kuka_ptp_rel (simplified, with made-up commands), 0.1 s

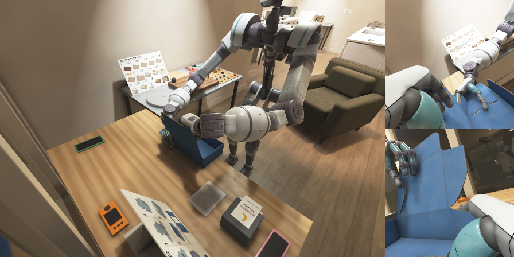R joints 44 33 -34 81 117 -29 -29, 761 -100 11, 7 85 -51, 93 13 35, 66, tips 46 21 152, 29 109 154, 6 106 154. L joints 80 18 -36 58 94 -92 -67, 821 57 197, -14 -27 -95, 8 96 -28, 49, tips 24 -24 153, 30 -93 155, 6 -94 155. Torso joints 487. Base. Camera 1297 519 751, -58 -54 -62, -70 71 4

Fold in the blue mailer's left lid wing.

R: GRIP(76.1)
L: PTP_REL {A1 0.03, A2 -0.02, A3 0.00, A4 -0.08, A5 0.00, A6 -0.01, A7 -0.04}
L: GRIP(47.9)
